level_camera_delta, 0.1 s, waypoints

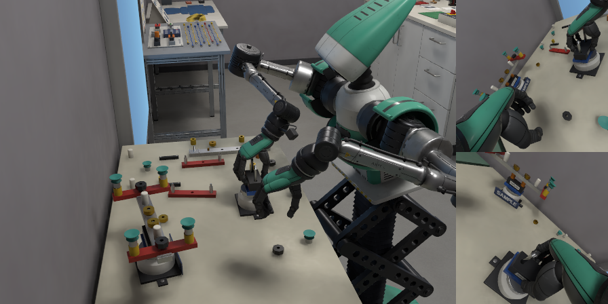R 56 696 1236, 1 100 -1, -98 0 -22, 36, tips 15 20 124, 21 71 126, 4 70 125, -12 69 122, -28 67 110. L 104 620 949, 0 100 1, 93 0 -37, 38, tips 15 -20 124, 21 -73 125, 4 -74 125, -12 -75 121, -28 -76 109. Base. Camera 786, -1 44 90, 100 3 0

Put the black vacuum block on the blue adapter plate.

R500498500500501501507t499497500i500504500m500503500r500503500l500505500 L500484509500500501501t500500500i500500500m500500500r500499500 B500501500
